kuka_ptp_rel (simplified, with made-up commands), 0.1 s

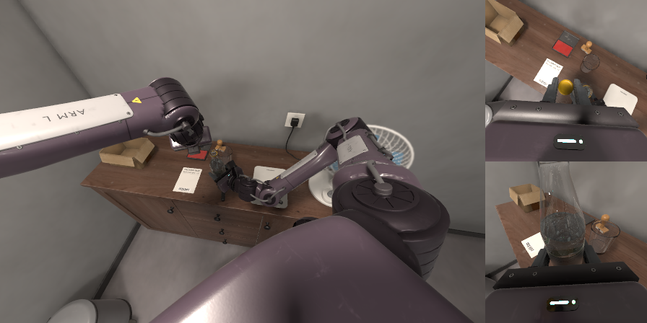R joints 62 60 -121 112 48 -39 -118, 534 -208 123, 92 12 -36, 15 -99 6, 55. L joints 110 -5 -103 83 -66 -12 -19, 547 -152 298, 55 -18 -82, -32 -95 0, 30. Torso joints 789. Camera 119 -48 696, 52 -38 -77, -58 -81 0

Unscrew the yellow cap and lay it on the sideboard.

R: PTP_REL {A1 0.97, A2 1.60, A3 -0.59, A4 -0.25, A5 -0.40, A6 -1.24, A7 0.18}
R: GRIP(51.5)
L: PTP_REL {A1 -1.08, A2 0.66, A3 -1.39, A4 -1.22, A5 3.30, A6 0.92, A7 -4.80}
L: GRIP(0.8)
